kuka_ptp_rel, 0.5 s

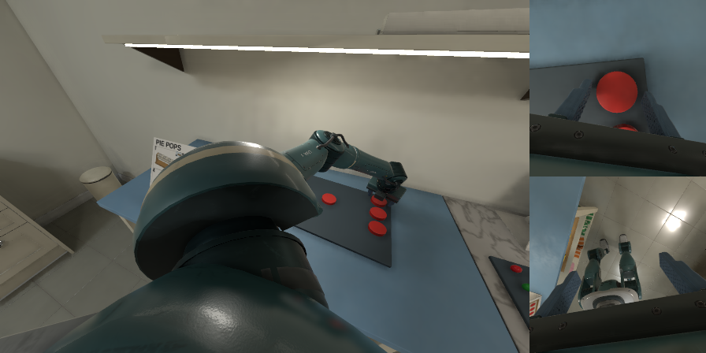R joints 129 41 -92 115 -53 98 -103, 327 -130 403, 0 0 -100, 0 -100 0, 110. L joints 76 42 -104 48 -105 45 -133, 647 463 39, 41 24 -88, 47 -88 -2, 70. Torso joints 479. Base. Head 75 39. Camera 51 83 569, 20 76 -62, 97 -25 0

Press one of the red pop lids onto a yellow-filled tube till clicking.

L: PTP_REL {A1 -0.67, A2 -0.57, A3 0.10, A4 -1.04, A5 0.21, A6 -0.58, A7 -0.32}
L: GRIP(47.7)
